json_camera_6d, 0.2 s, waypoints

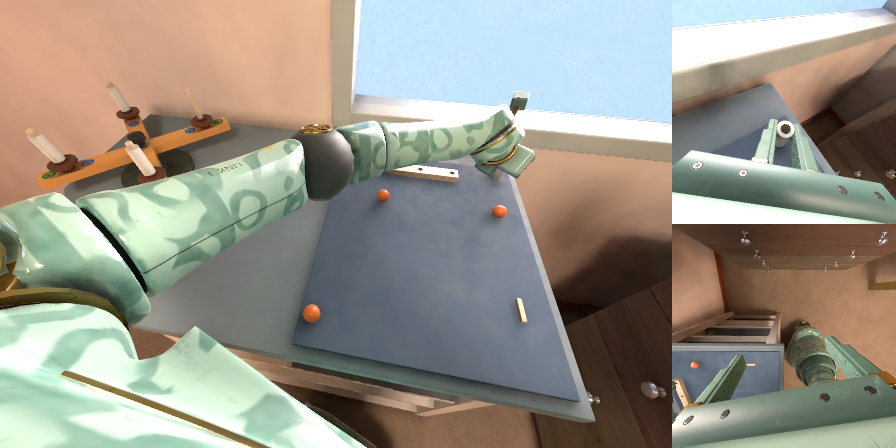R 456 117 132, 0 62 79, 5 79 -61, 110. L 373 -137 590, 61 3 79, 61 62 -49, 19. Base. Head 30 52. Camera 433, 0 -62 -79
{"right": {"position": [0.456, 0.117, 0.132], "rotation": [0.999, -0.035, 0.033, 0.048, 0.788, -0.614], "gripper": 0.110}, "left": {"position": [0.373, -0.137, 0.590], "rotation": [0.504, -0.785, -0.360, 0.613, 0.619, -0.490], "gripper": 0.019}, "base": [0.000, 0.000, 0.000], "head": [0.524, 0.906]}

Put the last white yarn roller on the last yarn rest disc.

{"right": {"position": [0.455, 0.116, 0.132], "rotation": [0.999, -0.035, 0.032, 0.048, 0.788, -0.614], "gripper": 0.110}, "left": {"position": [0.366, -0.150, 0.576], "rotation": [0.505, -0.785, -0.360, 0.613, 0.619, -0.490], "gripper": 0.009}, "base": [0.000, 0.000, 0.001], "head": [0.515, 0.907]}
